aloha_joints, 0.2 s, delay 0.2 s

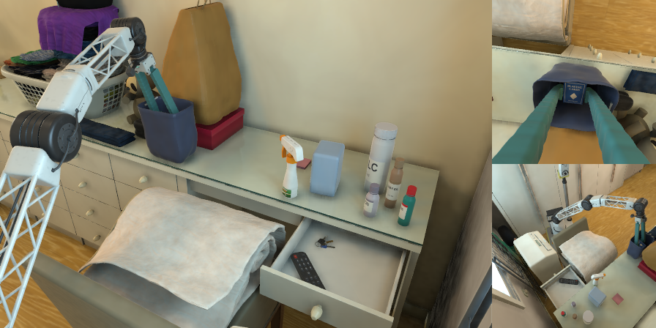R joints -38 44 32 -6 83 16, 994 684 315, 34 13 -93, -38 93 0, 71. Torso joints 182. Camera 319 -671 957, 54 67 -51, 77 -63 0
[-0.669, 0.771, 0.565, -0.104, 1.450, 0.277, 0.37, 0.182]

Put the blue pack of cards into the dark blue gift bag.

[-0.669, 0.774, 0.563, -0.105, 1.453, 0.277, 0.35, 0.182]
